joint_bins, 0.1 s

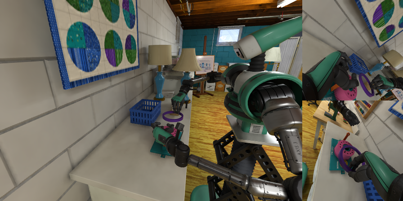R joints 68 70 -75 130 81 -47 -2, 381 -104 146, 4 9 -99, 49 86 10, 4, tips 15 38 124, 24 56 125, 6 57 125, -11 43 56, -22 42 51. L joints -16 52 5 115 137 -36 2, 422 190 202, 1 -100 -3, -100 -1 -2, 17, tips 17 -25 107, 17 -69 108, 6 -44 74, -10 -41 66, -22 -40 59. Torso joints 356. Base. Camera 303 800 548, 28 -90 -34, -96 -29 -1

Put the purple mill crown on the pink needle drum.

128 109 127 123 113 122 144 0 128 128 128 128 128 128 128 128 128 128 128 128 128 128 128 128 128 128 128 128 128 128 44 128 128 128 128 128 128 128 128 128 128 128 128 128 128 128 128 128 128 128
